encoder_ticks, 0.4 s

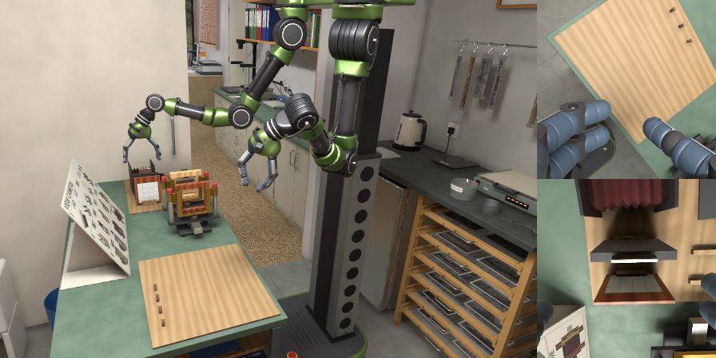R joints 14 25 80 13 -66 161, 669 -346 1072, 0 0 -100, -100 -7 0, 116, tips 0 -68 146, 12 66 147, -12 66 147. L joints 32 -5 138 46 -99 126, 432 328 1199, 26 1 -97, 74 -64 19, 25, tips 0 22 145, 12 -21 147, -12 -21 147. Torso joints 832. Base. Camera 779 1222 1605, -37 -85 -38, -92 39 4
2209,2328,2954,2191,1298,3879,116,0,-68,146,12,66,147,-12,66,147,2416,1992,3614,2567,920,3477,25,0,22,145,12,-21,147,-12,-21,147,832,0,0,2048

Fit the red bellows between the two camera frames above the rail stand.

2217,2330,2948,2200,1300,3871,117,0,-67,146,12,66,147,-12,65,146,2402,1987,3624,2557,924,3485,25,0,21,145,12,-20,147,-12,-20,147,832,-1,-34,2048
